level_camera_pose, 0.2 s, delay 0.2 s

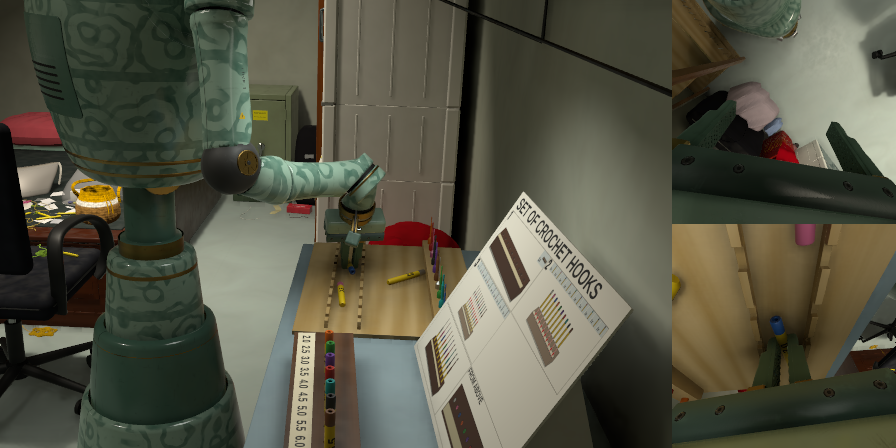R 40 541 1415, -6 92 38, -99 0 -16, 10. L -247 483 1762, 0 100 0, -62 0 78, 110. Base. Camera 566, 1 31 95, 100 -2 0
R510635604494592538401500484010 L438621690500600500438500578110 B500500500

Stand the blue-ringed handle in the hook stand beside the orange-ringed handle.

R509626590496596526402501481000
